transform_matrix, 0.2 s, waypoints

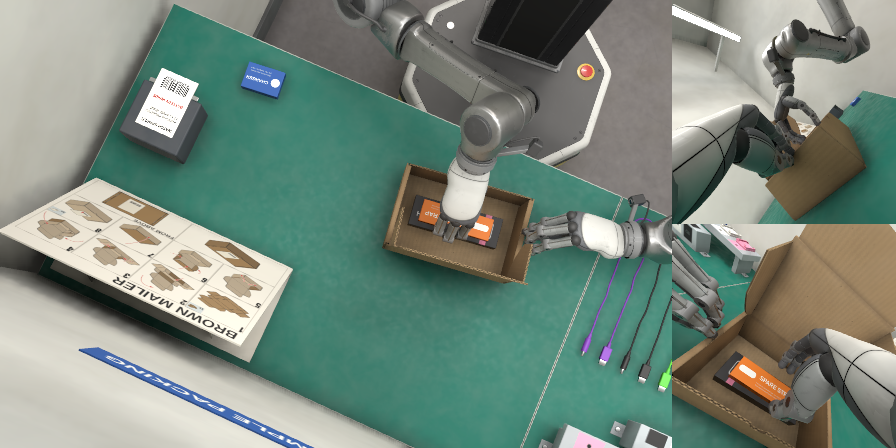R 527 -68 85, 0 -2 -100, 100 7 0, 50, tips 13 18 134, 25 84 135, 6 84 135, -11 84 131. L 525 73 82, 40 -71 -58, -2 62 -78, 0, tips 18 -48 134, 25 -60 137, 7 -57 135, -11 -52 132. Base. Camera 794 -201 1414, -13 -5 -99, -34 94 0
right matrix: -0.065 0.998 0.003 0.527 0.998 0.065 -0.020 -0.068 -0.020 0.001 -1.000 0.085; gripper: 0.050; thumb: 0.013 0.018 0.134; index: 0.025 0.084 0.135; middle: 0.006 0.084 0.135; ring: -0.011 0.084 0.131
left matrix: -0.916 -0.018 0.401 0.525 -0.324 0.624 -0.711 0.073 -0.237 -0.781 -0.577 0.082; gripper: 0.000; thumb: 0.018 -0.048 0.134; index: 0.025 -0.060 0.137; middle: 0.007 -0.057 0.135; ring: -0.011 -0.052 0.132
base: 0.000 0.000 0.000

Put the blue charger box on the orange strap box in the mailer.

right matrix: -0.065 0.998 -0.001 0.496 0.998 0.065 -0.001 -0.096 -0.001 -0.002 -1.000 0.107; thumb: 0.013 0.017 0.134; index: 0.025 0.083 0.135; middle: 0.006 0.083 0.135
left matrix: -0.916 -0.019 0.401 0.525 -0.323 0.629 -0.707 0.073 -0.239 -0.778 -0.582 0.080; thumb: 0.017 -0.049 0.133; index: 0.024 -0.054 0.135; middle: 0.007 -0.056 0.135
